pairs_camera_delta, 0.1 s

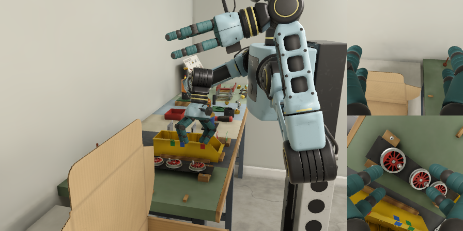R 70 91 1051, -11 99 5, -92 -9 -38, 56, tips 18 -35 120, 19 38 122, -19 38 123, -19 -37 122. L 14 -155 667, -94 24 25, 19 -25 95, 112, tips 19 66 131, 19 -66 131, -19 -66 131, -19 66 131. Base. Camera 1366, -1 -96 -28

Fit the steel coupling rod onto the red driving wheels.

R: position x=-30 y=-50 z=+2 rotation rx=-10.6 ry=+3.9 rz=+5.9 grip=-21 thumb thumb_x=+0 thumb_y=+10 thumb_z=-10 index index_x=+0 index_y=-12 index_z=-12 middle middle_x=+0 middle_y=-12 middle_z=-13 ring ring_x=+0 ring_y=+11 ring_z=-12 | L: position x=+0 y=+0 z=+0 rotation rx=+0.0 ry=-0.1 rz=+0.0 | base forward=+0 left=+0 turn_left=+0.0
